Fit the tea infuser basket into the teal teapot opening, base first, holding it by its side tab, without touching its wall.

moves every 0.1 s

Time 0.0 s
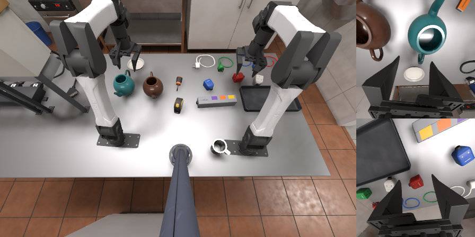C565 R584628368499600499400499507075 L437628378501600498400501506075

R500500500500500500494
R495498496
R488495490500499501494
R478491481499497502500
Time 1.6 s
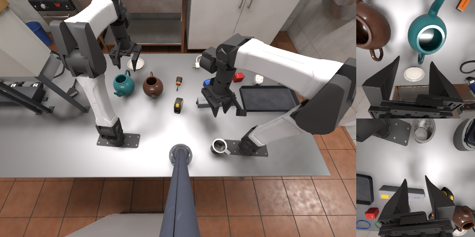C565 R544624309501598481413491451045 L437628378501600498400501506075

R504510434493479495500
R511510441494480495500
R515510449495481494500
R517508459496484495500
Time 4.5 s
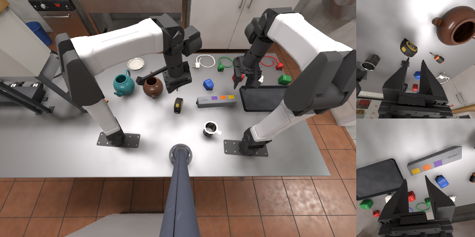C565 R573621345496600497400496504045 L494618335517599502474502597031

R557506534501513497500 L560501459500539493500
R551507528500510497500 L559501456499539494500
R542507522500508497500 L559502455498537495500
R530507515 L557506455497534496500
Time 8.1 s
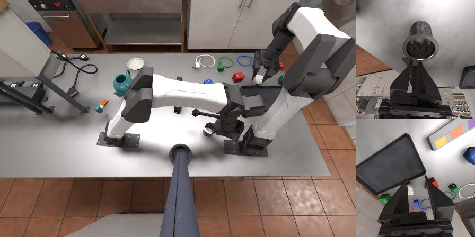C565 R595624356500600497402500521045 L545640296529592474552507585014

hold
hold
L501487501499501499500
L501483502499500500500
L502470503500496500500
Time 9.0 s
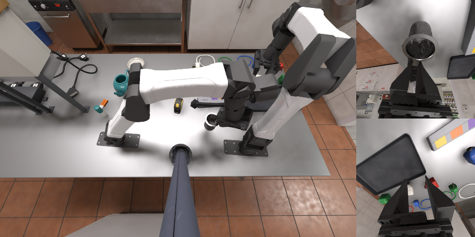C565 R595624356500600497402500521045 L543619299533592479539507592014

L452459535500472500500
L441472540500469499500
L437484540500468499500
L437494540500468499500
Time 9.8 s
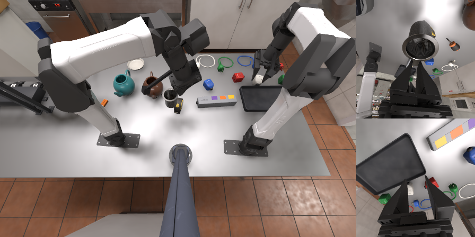C565 R595624356500600497402500521045 L500609328536593506462508592014

L434500536500469500500
L435499535499471500500
L436499534499473499500
L437500532500475499500
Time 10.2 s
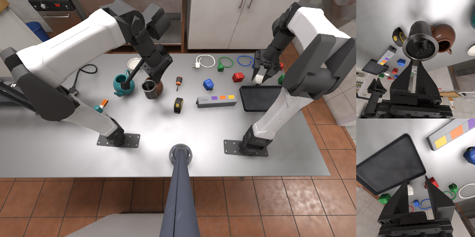C565 R595624356500600497402500521045 L477609343532593519431509572014

L437500529500478500500
L446499526500482500500
L454499522500486499500
L463499517500490499500
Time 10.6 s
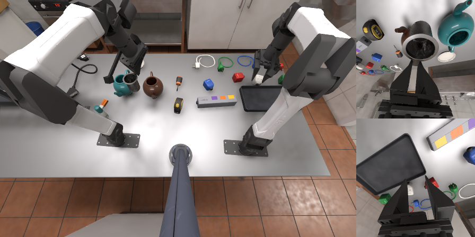C565 R595624356500600497402500521045 L456609354526593527415508552014

L470499513500493499500
L479500510500496500500
L488499507500498500500
L494499504
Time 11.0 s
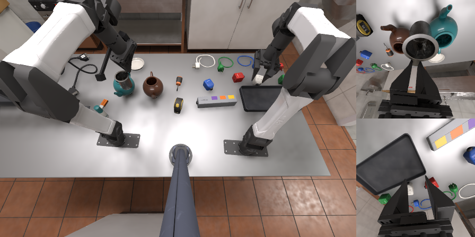C565 R595624356500600497402500521045 L448609358524593529411508546014

hold
hold
hold
L495499509
L489500517501500499500
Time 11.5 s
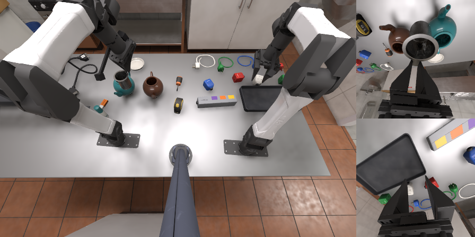C565 R595624356500600497402500521045 L447609359524593529411508545014

R503501503 L482502525502500500500
L478503530
L476504533
L477504533
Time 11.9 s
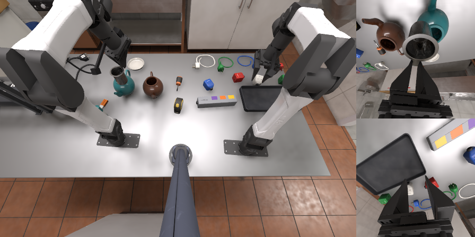C565 R595624356500600497402500521045 L439611368523593530411508545014

L480506528501500500500
L485507522
L490510514
L495511508500501500500
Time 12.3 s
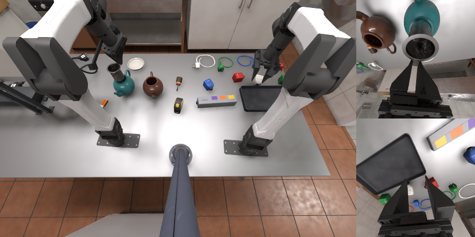C565 R595624356500600497402500521045 L433614375523593530411507545014

L498508504501501500500
L499506501
L499504499
L499503499500500500500
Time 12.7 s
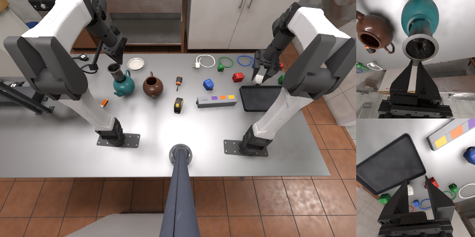C565 R595624356500600497402500521045 L433615376522592531411506545014

hold
hold
hold
L502501500501501499500
L505502500501502500500
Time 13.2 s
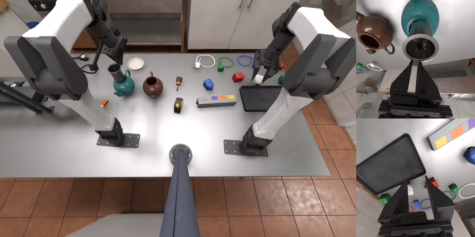C565 R595624356500600497402500521045 L433616376523592531411507546014

L505503499501502500500
L504503499501502500500
L503504499
L503505500
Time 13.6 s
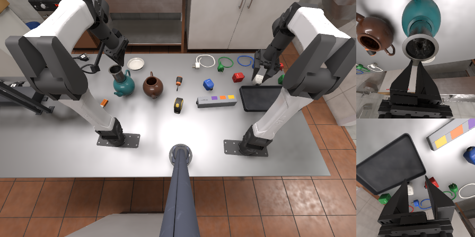C565 R595624356500600497402500521045 L434617376523593530412507547014

L502510500
L501516499
L501521499
L501524499
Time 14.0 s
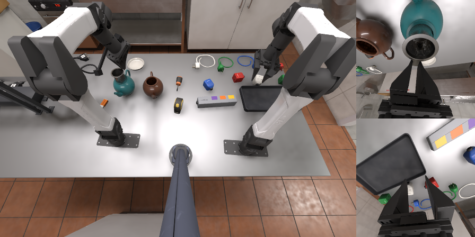C565 R595624356500600497402500521045 L434623376523593530412507547014

L501526499500501500500
L501525499499501500500
L501520499
L502516499
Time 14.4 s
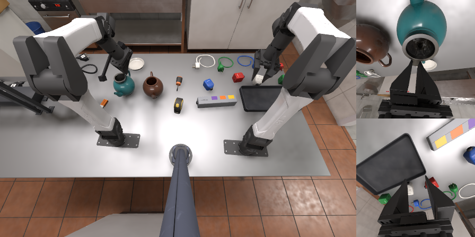C565 R595624356500600497402500521045 L434631376523593530412507547014

L502514499
L501512499
L501510498
hold
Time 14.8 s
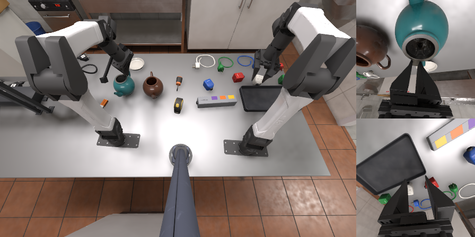C565 R595624356500600497402500521045 L434634376523592530412506547014

L501509498
hold
hold
L501508497498501500518
hold
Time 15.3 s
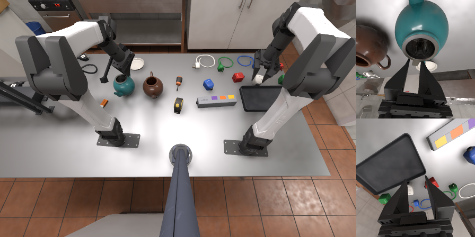C565 R595624356500600497402500521045 L434634376523592531412506547032

hold
hold
L500500498499500500500
L498486498501500499500
L497469496502500499540
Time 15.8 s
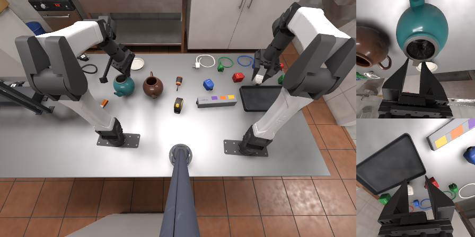C565 R595624356500600497402500521045 L434632375523593529412507547033

L495452494503500500540
L494448493503500500532
L495454493
L497468494
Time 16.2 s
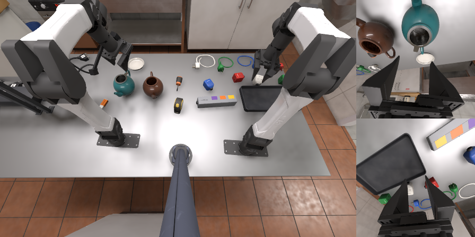C565 R595624356500600497402500521045 L432617373523592531412507547075

hold
L499491499
hold
hold
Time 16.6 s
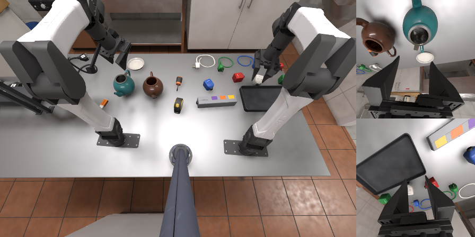C565 R595624356500600497402500521045 L432615372523593530412507546075

hold
hold
hold
hold
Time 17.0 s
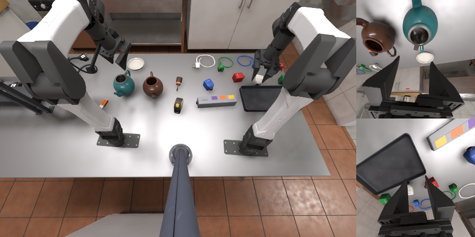C565 R595624356500600497402500521045 L432615372523593530412507546075

hold
hold
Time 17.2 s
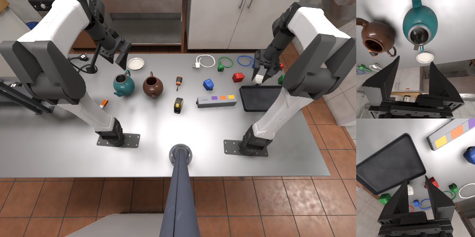C565 R595624356500600497402500521045 L432615372523592530412507546075

hold
hold
hold
hold
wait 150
done
